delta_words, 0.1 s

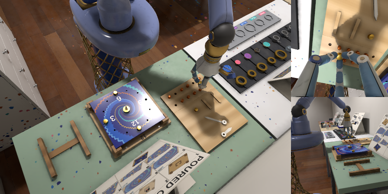R 239 648 453, 1 100 -1, -93 1 -36, 14, tips 0 -15 146, 13 8 146, -13 8 147. Base. Camera 715, 1 86 50, 100 -1 0

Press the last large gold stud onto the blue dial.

R left 57 up 10 near 17 tipaway 0 close 14t500506497i492495496m509494495 B500500500
